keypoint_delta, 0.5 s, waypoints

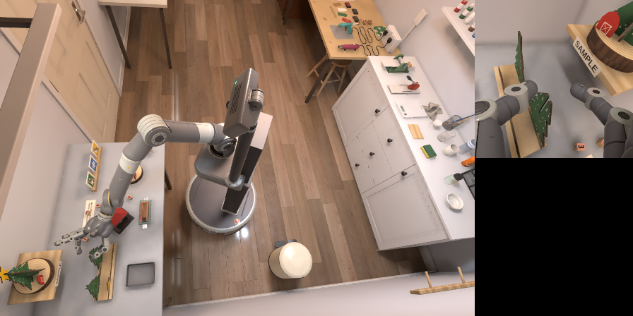R -527 1280 115, -39 48 -79, -92 -23 31, 44, tips 0 -35 176, 30 123 159, 0 33 178, -30 125 157. Base. Camera 1477, 11 89 44, 99 -12 0

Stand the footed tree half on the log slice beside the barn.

R500534502483495504517505493t500509500i500502498m500488500r500500500
